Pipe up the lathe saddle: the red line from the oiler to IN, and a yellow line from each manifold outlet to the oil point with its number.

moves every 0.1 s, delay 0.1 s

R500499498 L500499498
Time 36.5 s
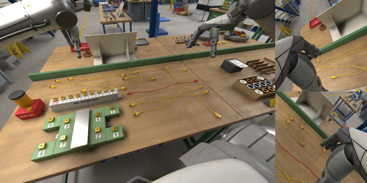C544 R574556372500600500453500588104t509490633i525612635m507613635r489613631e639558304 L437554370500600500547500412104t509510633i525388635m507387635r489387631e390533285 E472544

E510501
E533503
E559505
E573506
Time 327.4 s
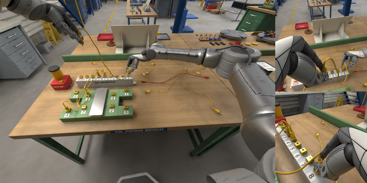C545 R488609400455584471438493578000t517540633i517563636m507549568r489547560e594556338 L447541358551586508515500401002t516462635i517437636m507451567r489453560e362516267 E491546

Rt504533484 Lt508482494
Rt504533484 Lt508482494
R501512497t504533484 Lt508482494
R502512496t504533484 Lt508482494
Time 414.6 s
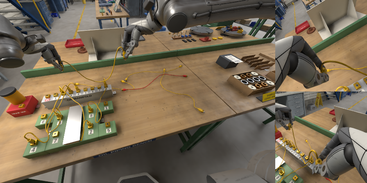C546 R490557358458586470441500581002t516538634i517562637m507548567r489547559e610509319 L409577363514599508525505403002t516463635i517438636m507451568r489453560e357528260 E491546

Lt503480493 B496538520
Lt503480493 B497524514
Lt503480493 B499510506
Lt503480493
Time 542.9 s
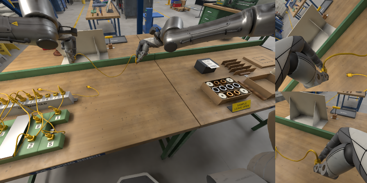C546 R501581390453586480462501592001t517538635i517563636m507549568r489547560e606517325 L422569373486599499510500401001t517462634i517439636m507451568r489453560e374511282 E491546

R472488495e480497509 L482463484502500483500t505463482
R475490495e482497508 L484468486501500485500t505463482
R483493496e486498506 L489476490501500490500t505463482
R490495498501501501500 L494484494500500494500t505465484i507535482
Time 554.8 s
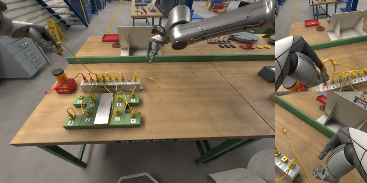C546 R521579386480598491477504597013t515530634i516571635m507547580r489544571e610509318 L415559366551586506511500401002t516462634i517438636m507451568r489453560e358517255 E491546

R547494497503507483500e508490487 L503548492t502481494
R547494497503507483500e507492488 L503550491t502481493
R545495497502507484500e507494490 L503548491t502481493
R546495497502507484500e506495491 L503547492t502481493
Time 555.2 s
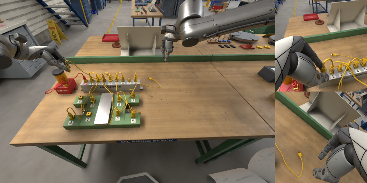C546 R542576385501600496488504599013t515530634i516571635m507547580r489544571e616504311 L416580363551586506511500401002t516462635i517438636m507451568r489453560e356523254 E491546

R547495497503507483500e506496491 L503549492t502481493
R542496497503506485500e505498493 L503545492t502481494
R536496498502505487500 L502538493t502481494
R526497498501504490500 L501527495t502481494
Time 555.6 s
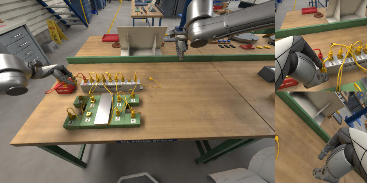C546 R561574385522597499498501600013t515530634i516571635m507547580r489544571e620503306 L417600360551586506511500401002t516462635i517438636m507451568r489453560e354532255 E491546

R518498498501503493500 L501518496t502481493
R509499499 L501508497t502481493
Lt502481493
L501499499t502481493
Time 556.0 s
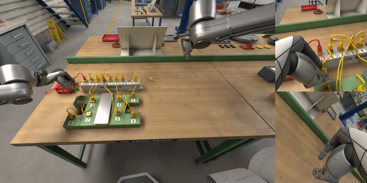C546 R568574384530595499502500600013t515530634i516571635m507547580r489544571e621503304 L417607359551586506511500401002t516462635i517438636m507451568r489453560e353537256 E491546

Lt502481493
Lt502481493
L500499499t502481493
Lt502481494
L499499499t502482494
Lt502481493
Lt502481493
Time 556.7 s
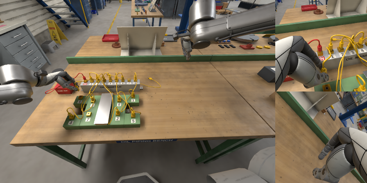C546 R568574384530595499502500600013t515530634i516571635m507547580r489544571e621503304 L416607359551586506511500401002t516462635i517438636m507451568r489453560e353537256 E491546

Lt502481493
Lt502481493
L501501497501500500500t502481494
L502506493504500500500t502481494
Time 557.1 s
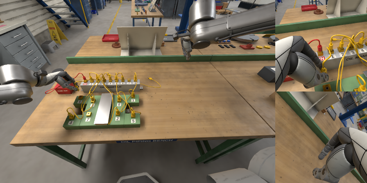C546 R568574384530595499502500600013t515530634i516571635m507547580r489544571e621503304 L416607359551586506511500401002t516462634i517438636m507451568r489453560e353537256 E491546

L503510489505500499500t502481494
L503511488506500499500t502479492i504522491
L503510490505500499500t502481493i504520492
R501499499 L502509494t502477491i504523490
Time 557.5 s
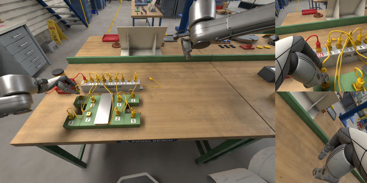C546 R568574384530595499502500600013t515530634i516571635m507547580r489544571e621503304 L417612355551585512511507401002t516462635i517438636m507451568r489453560e351544252 E491546

L501507498t502482493i503520492
L501506500t502482494
L501505499t502482494
L500504499t503481494i503519493
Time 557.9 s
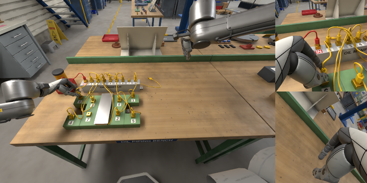C546 R568574385530595499502500600013t515530634i516571635m507547580r489544571e621503304 L418615355552584513511508401002t516463635i517439636m507451568r489453560e350548250 E491546

L500503499
Lt503477492i504522491
Lt504473489i505526488
Lt504470488i506530486
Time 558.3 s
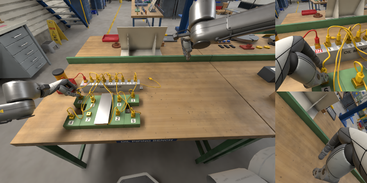C546 R568574385530595499502500600013t515530634i516571635m507547580r489544571e621503305 L418616355552584513511509401002t516462634i517438636m507451568r489453560e350549251 E491546

Lt504467485i506533483
Lt505463483i507536481
L500503499t506462481i508537479
L500506499t505462481
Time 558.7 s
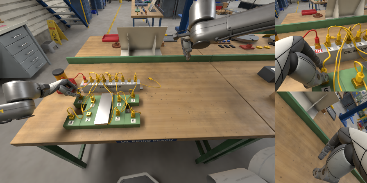C546 R568574385530595499502500600013t515530634i516571635m507547580r489544571e621503305 L418616355552584513511509401001t516462634i518439636m507451568r489453560e350549251 E491546

L500508499t505463481
L500510499t505463482
L500511500t505463482
L500512500t505463482
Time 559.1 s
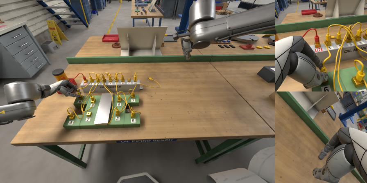C545 R568574385530595499502500600013t515530634i516571635m507547580r489544571e621503305 L418617355552584513511509401001t517462634i517439636m507451568r489453560e350550251 E491546

L501510500t505463482
L501510499t505463482
Lt505463482
Lt505463482
Lt505463482
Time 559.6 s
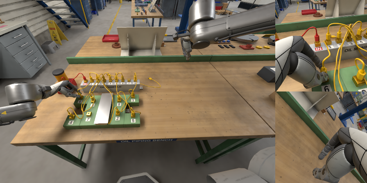C545 R568574385530595499502500600013t515530634i516571635m507547580r489544571e621503306 L417618355552584514511509401000t517461634i517438636m507451568r489453560e350552252 E491546

L501507499t505463482
L501503499t505463482
L501500499t505463482
L501499499500500500500t505463482
L501499499t502478492i504522491
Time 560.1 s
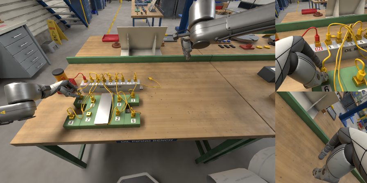C546 R568574385530595499502500600013t515530634i516571635m507547580r489544571e621503305 L418617355552584513511508401001t517461634i517439636m507451568r489453560e350551251 E491546

L501500499t500498499i500502499
Lt500501500i500499500
hold
Li500500499
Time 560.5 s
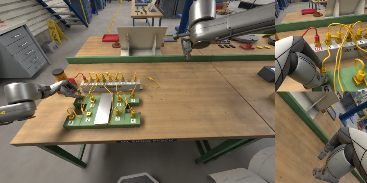C546 R568574385530595499502500600013t515530634i516571635m507547580r489544571e621503305 L418618355552584513511508401004t516464634i517436636m507451568r489453560e350551251 E491546

Lt500500499
L500498499t499504500i499496500
L498495499t499507500i499492500m500502504r500502505
L496491498t499507500m500504506
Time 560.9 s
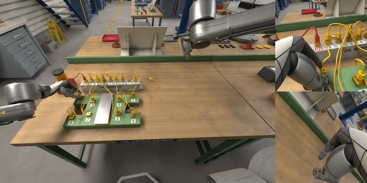C546 R568574385530595499502500600013t515530634i516571635m507547580r489544571e621503304 L418617355552584513511508401008t516466634i517434636m507451568r489453561e350551250 E491546

L494487497t500502500i500496500m499501505r500501506e501485499
L492481497499500501500i500499500m499500503r500501506
L489472498498499503500i500501500m500500502r500501505
L488464499497498506500m500500502
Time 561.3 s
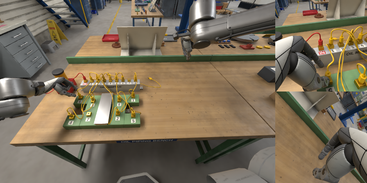C546 R568574384530595499502500600013t515530634i516571635m507547580r489544571e621503304 L414611354551585513512508401013t515470634i516428636m507453574r489456569e350544249 E491546

L488459500496498509500m500500502
L489457501494497512500m500500502r500500501
L491457502493496514500m500500502
L492462503493496516500m500500502
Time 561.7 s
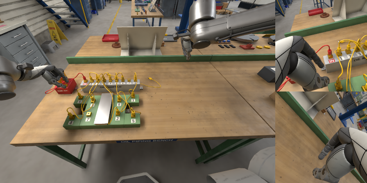C546 R568574385530595499502500600013t515530634i516571635m507547580r489544571e621503305 L408594354539592509515503401012t515470634i516429636m507454576r489456571e352529247 E491546

L493469503493496516500m500500502
L493476503494496517500m500500502
L493481503495496518500m500499502e509486520
L492484503496496518500
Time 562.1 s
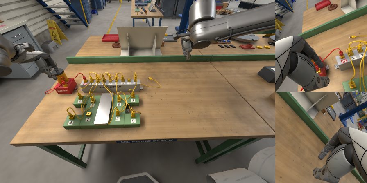C546 R568574385530595499502500600013t515530634i516571635m507547580r489544571e621503304 L404582355516599501521498402012t515470634i516429636m507454579r489456571e355522251 E491546

L492486503496496518500
L493488503496496518500
L493490503496496518500
L493491503497496517500
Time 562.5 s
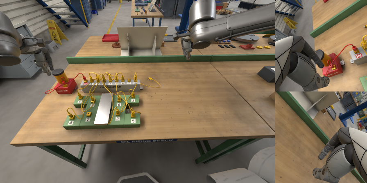C546 R568574384530595499502500600013t515530634i516571635m507547580r489544571e621503304 L399577357490599495527498404012t515470634i516429636m507453580r489456571e359518259 E491546

L495492502497497514500
L497494501498497510500
L497495500499498507500
L498497500499499504500
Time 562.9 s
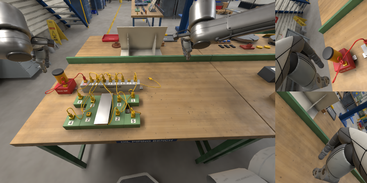C546 R568574384530595499502500600013t515530634i516571635m507547580r489544571e621503304 L396574357473596491532500405012t515470634i516429636m507453580r489456571e362515266 E491546

hold
hold
R499500499501498500500t500498500i500502500 L501500500500500501500t500501500i500499500
R498501499502495499500 L501500501500501501500t500502500i500498500
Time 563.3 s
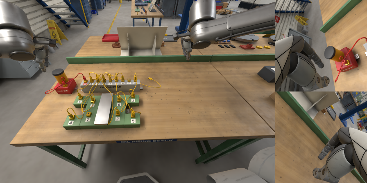C546 R568574384530595500501500600013t515530634i516571635m507547580r489544571e621503304 L395573358471595490533500405012t515470634i516429636m507453580r489456571e363515267 E491546

R496503500503492499500 L502500503500501502500
R495504501504488499500 L502501505499501504500
R494505502506485498500 L503501507499501505500t500501500e508497513
R493506503507483498500 L503501507499501505500
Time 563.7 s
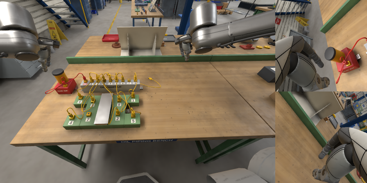C546 R566575386532594509487495599016t515528634i517573635m507548580r489544571e623505304 L396574360466594489531500405015t515471634i516427636m507453580r489456571e365515270 E491546

R492507503507483498500 L504500507499502505500
R492506502506483499500e508509497 L503501507499502505500
R493507502506482499500e508509496 L502502507499501505500
R493507502507482498500 L502502507499501505500
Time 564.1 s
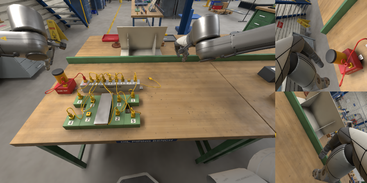C546 R562578388530592526462487591016t515528634i517573635m507548580r489544571e627509302 L397574363459591488529501404016t515472634i516427636m507453580r489456571e368514275 E491546

R493507502507483498500 L503501508499502505500
R493506503507483499500 L503501508500502505500
R493506503507482499500 L503502507500501505500
R493507503506482499500 L502502507499501505500
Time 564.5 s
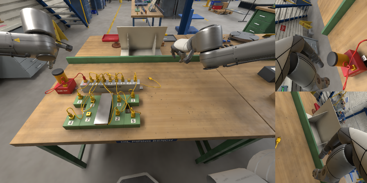C546 R558581390524587543439479576016t515528634i517573635m507548580r489544571e631514300 L398575367452587488527502404016t515472634i516427636m507453580r489456571e371514280 E491546

R494507503506483498500 L502501507499501505500
R494506504507483498500 L502501507499502505500
R493506504507482499500 L502501507499502505500
R493507503506482499500 L502501507499501505500
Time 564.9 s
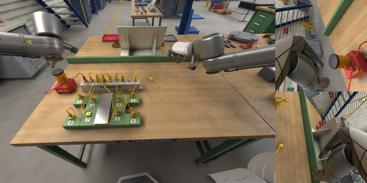C546 R555584393514582556421475556016t515528634i517573635m507548580r489544571e634519299 L398576371446583487525502403016t515472634i516427636m507453580r489456571e374515285 E491546

R494506503506482499500 L503502507499501505500
R494506504507483499500 L502502508499502505500
R494507504507483498500 L502501508499502505500
R493507504506482498500 L502501507499501505500
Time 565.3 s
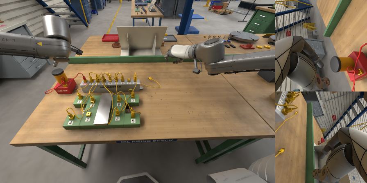C546 R551587395500576565409473531016t515528634i517573635m507548580r489544571e637527299 L399577375439578487523501403016t515472634i516427636m507453580r489456571e377516289 E491546

R493506504506483499500 L502502506499501505500
R494506504506484499500 L502502506500501505500
R494506504506484498500 L502501507500502505500
R494506504507483498500 L502501507499502505500
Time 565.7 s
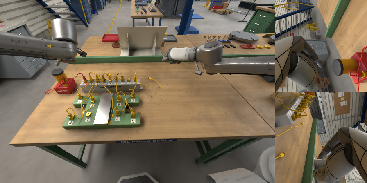C546 R548590397485570570403475504016t515528634i517573635m507548580r489544571e638539301 L400577378433573487521502402016t515472634i516427636m507453580r489456571e381516294 E491546

R493506505507482499500 L501502507499501505500e511501511
R493506505507483499500 L502502507499501505500e512500511
R493506505506483498500 L502501507499502505500
R493506505506483498500 L502501507499502505500
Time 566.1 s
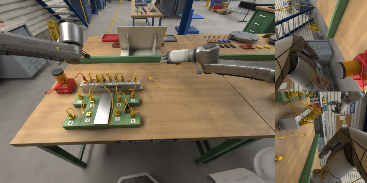C546 R545593399468563571405478477016t515528634i517573635m507548580r489544571e637550304 L401578382428568487519501402016t515472634i516427636m507453580r489456571e385517297 E491546

R492505505507483498500 L501502507499501505500
R492506505507483498500 L501502507499501505500
R493507505506483498500 L501502507499502505500
R493506505506483498500 L502502507499502505500
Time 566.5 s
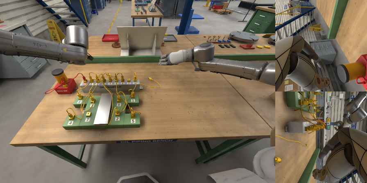C546 R541596402452557566414484451016t515528634i517573635m507548580r489544571e632556310 L401579385422562487517501401016t515472634i516427636m507453580r489456571e389518301 E491546

R492506505507483497500 L501502507499501504500
R492506506507483497500 L502501506499501504500
R492507506506483498500 L501501506500502505500
R491509506505484498500 L501502506500502505500
